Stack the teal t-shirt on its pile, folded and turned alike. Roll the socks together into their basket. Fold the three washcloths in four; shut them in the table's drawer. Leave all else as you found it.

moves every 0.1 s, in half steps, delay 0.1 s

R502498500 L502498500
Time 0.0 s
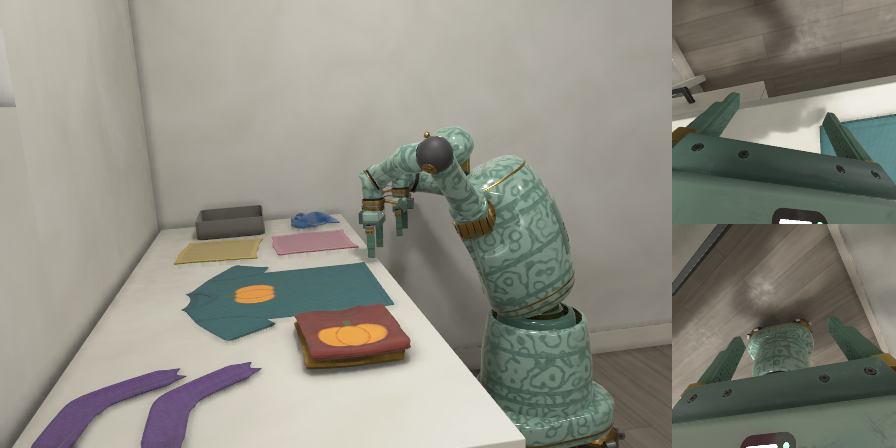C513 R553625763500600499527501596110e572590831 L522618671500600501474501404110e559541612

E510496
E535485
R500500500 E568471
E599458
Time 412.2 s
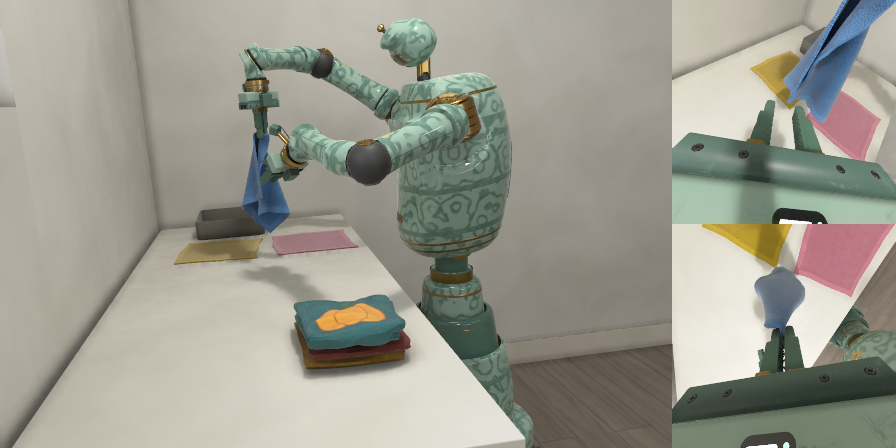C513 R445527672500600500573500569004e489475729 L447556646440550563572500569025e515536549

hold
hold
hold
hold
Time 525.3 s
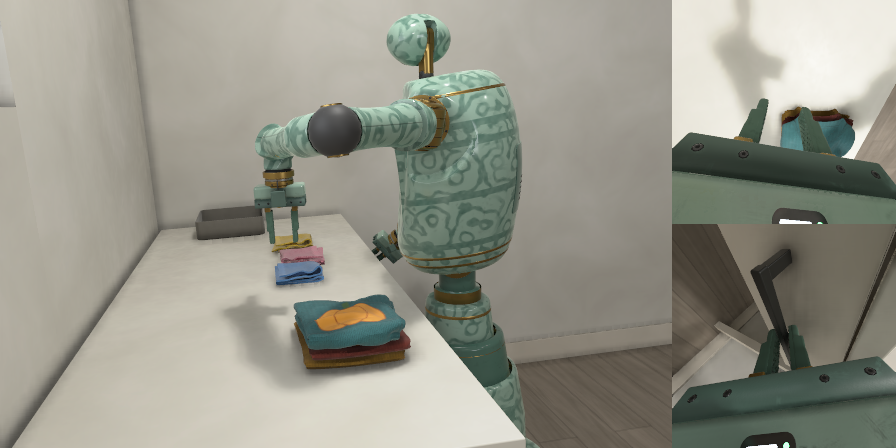C513 R515648745424559526437423491014e575550756 L465581566500600500600500499041e498516502

R531502505
R546502507
R555502507
R558502509
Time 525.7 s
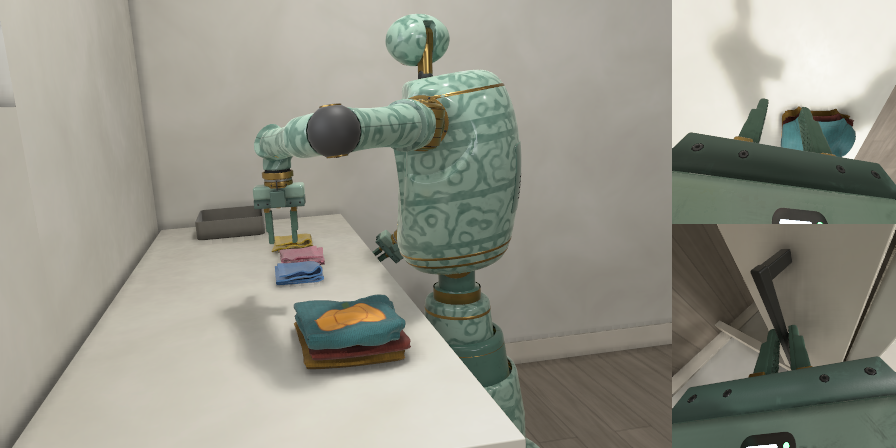C513 R518648746423559526438422491014e576550756 L465581566500600500600500500041e499516502

R556502508
R555500507
R552500508
R552500508
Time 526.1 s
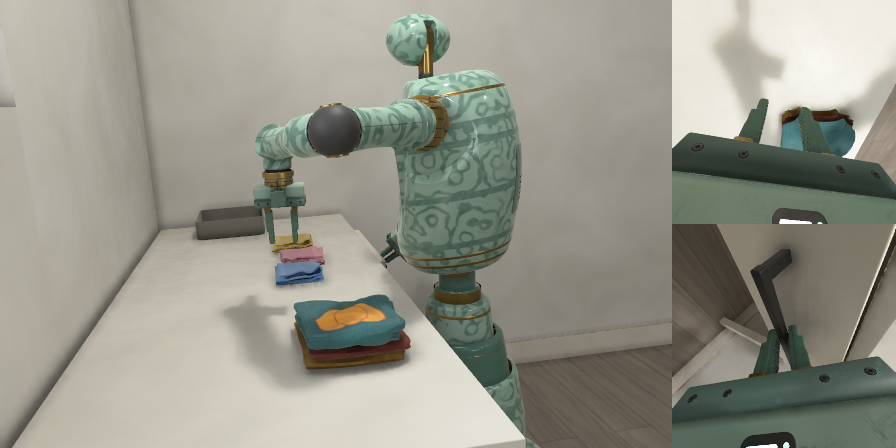C513 R527648747423559526437423491014e580548756 L465581566500600500600500499041e498516502

R552500508
R552500508
R552500508
R552498508
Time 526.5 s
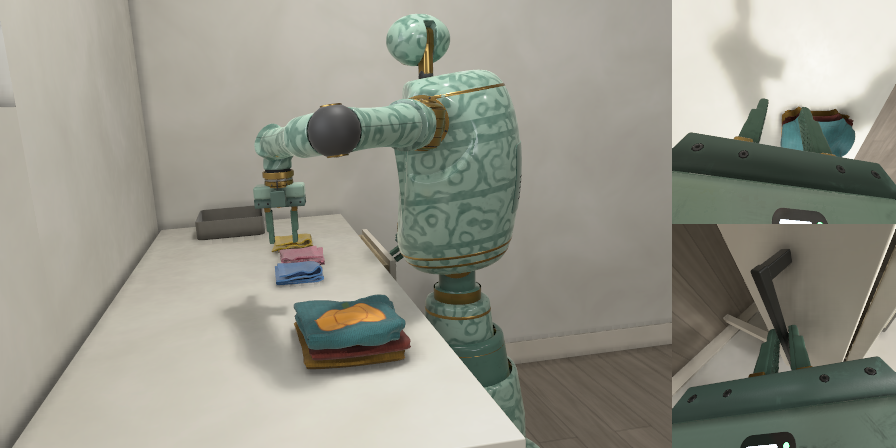C513 R535648748423559526437422491014e582547756 L465581566500600500600500499041e498516502

R552498508
R555498507
R555498507
R553498506502500496500
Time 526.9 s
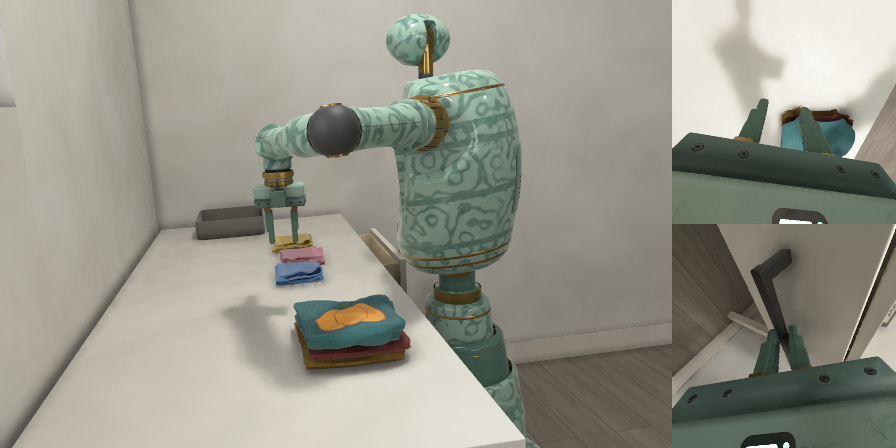C513 R544648750423559526437423491014e585547756 L465581566500600500600500499041e498516502

R552496508
R552496508
R555496507
R553496506501500498500
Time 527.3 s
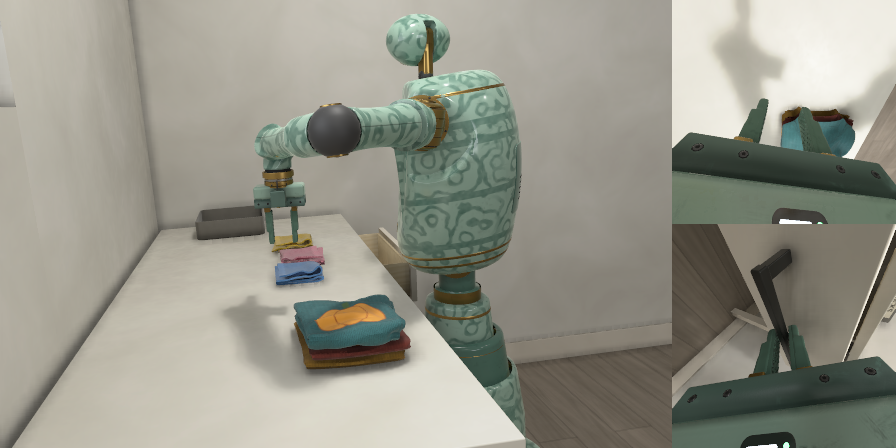C513 R552648751424559526437423491014e587547756 L465581566500600500600500499041e498516502

R553496506
R552496508
R548494506
R540494505
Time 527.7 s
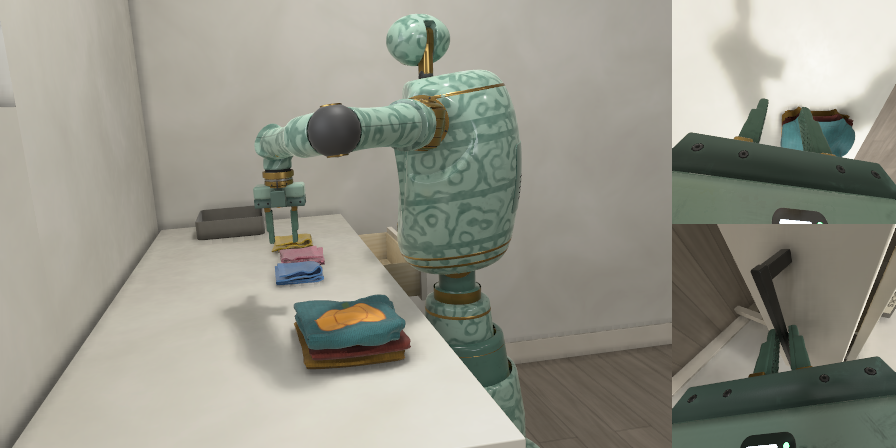C513 R560648752424559526437423491014e589547755 L465581566500600500600500499041e498516502

R528494503
hold
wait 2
R515494501
R519494503
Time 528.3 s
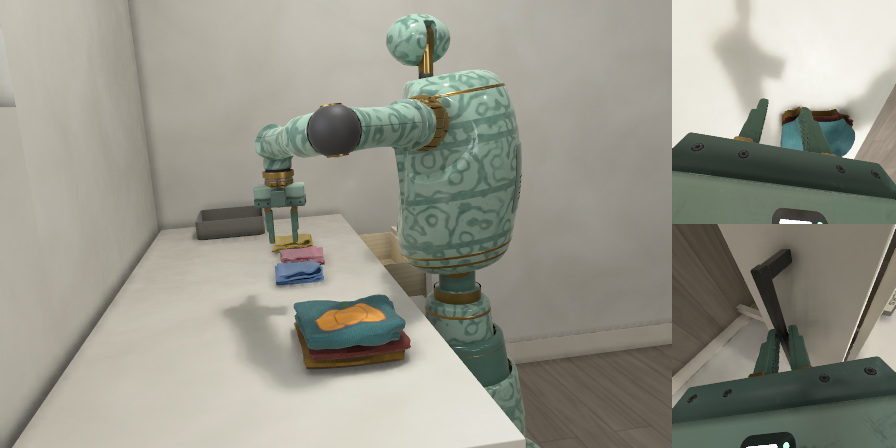C513 R563648753424559526437423490014e590547755 L465581566500600500600500499041e498516502

R523494503
R523494503
R523494503
R523496503500500500500
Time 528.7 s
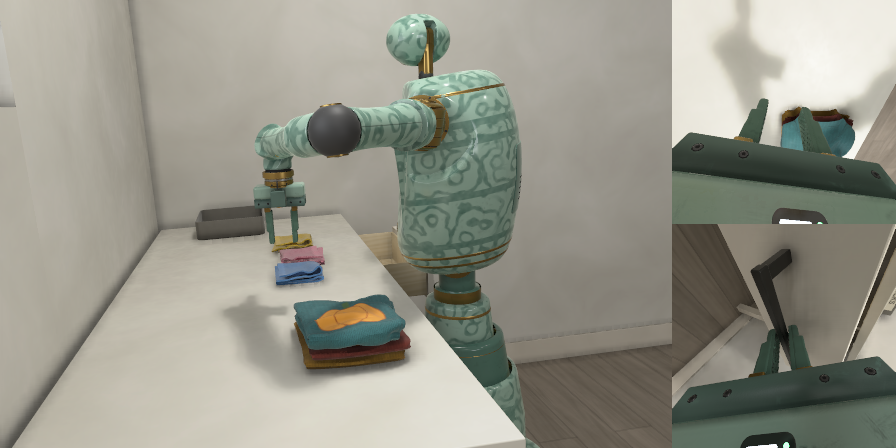C513 R565648753424559526437423490014e590548754 L465581566500600500600500499041e498516502

R525496504
R525496504
R523496503
R523496503
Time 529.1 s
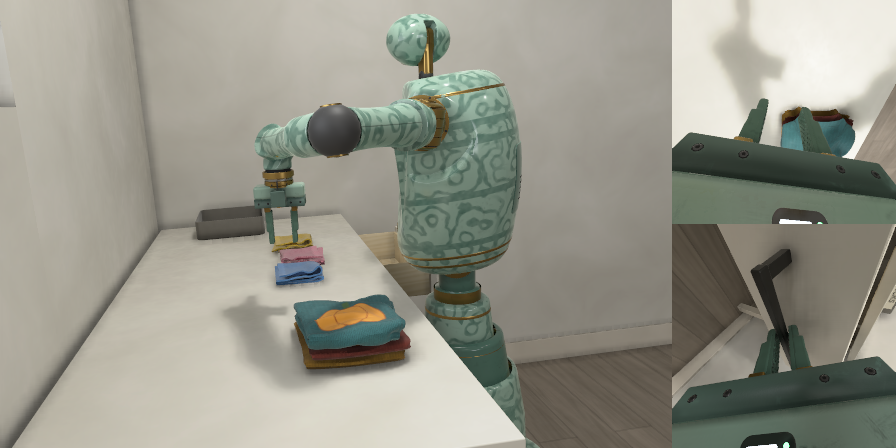C513 R567649753423559526438423490014e591548754 L465581566500600500600500499041e498516502

R523496503
R525496504
R523496503
R523496503
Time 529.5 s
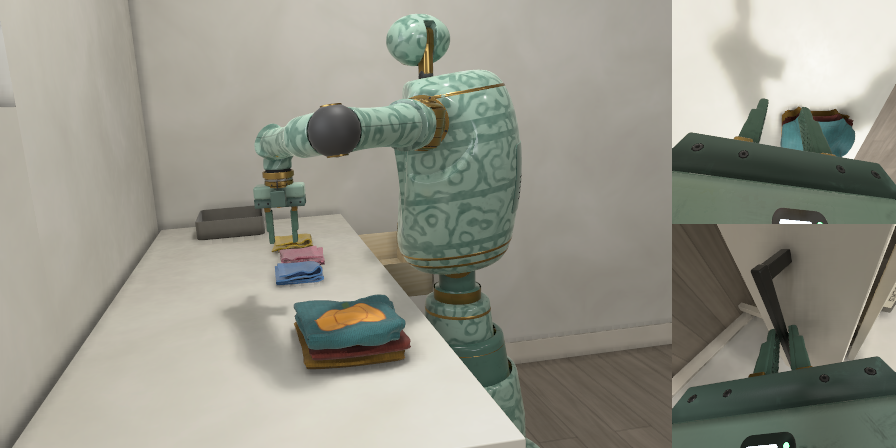C513 R570649754423558526438422490014e592549754 L465581566500600500600500499041e498516502

R523496503
R525496504
R525496504
R525496504
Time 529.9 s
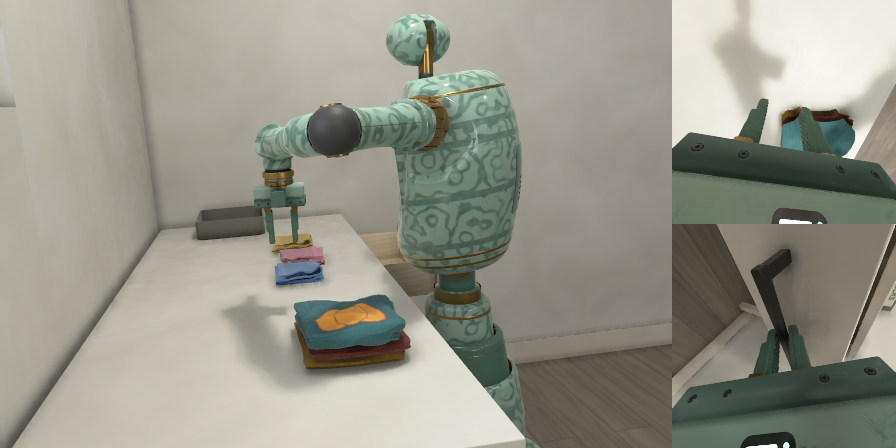C513 R572649754423558526438422490014e592549753 L465581566500600500600500499041e498516502

R523496503
R523496503
R523496503
R525496504
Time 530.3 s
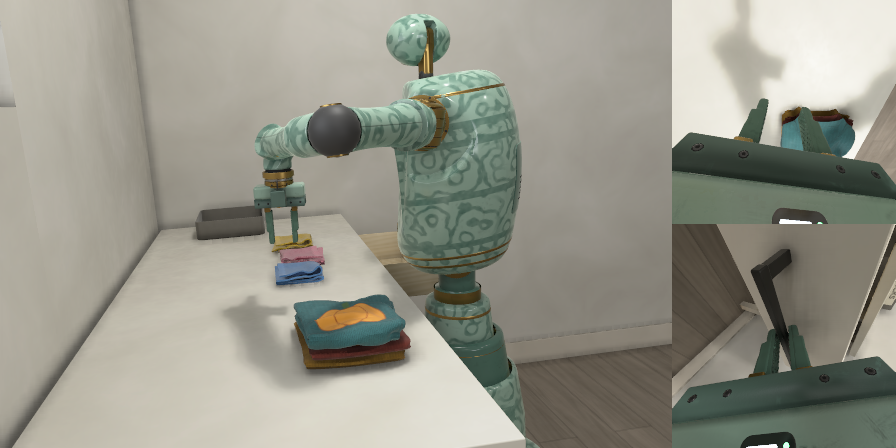C513 R575649755423558526438422490014e593550753 L465581566500600500600500499041e498516502

R525496504
R525496504
R523496503
R523496503
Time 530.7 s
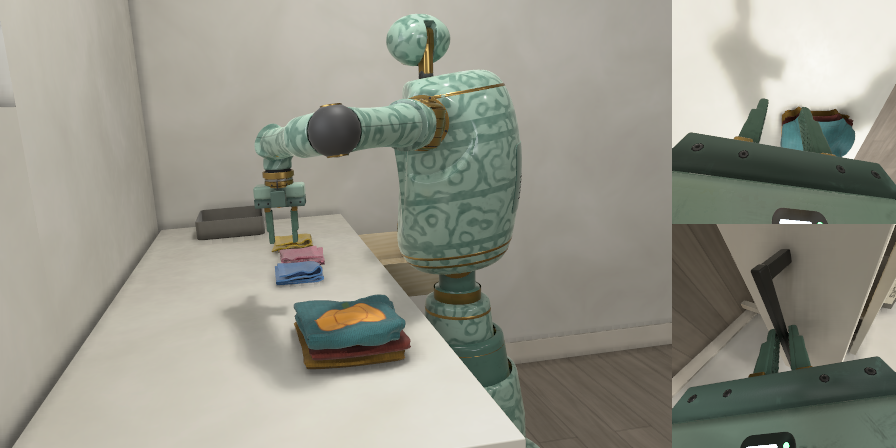C513 R577649755423558526438422490014e594550752 L465581566500600500600500499041e498516502

R523496503
R523496503
R525496504
R525496504
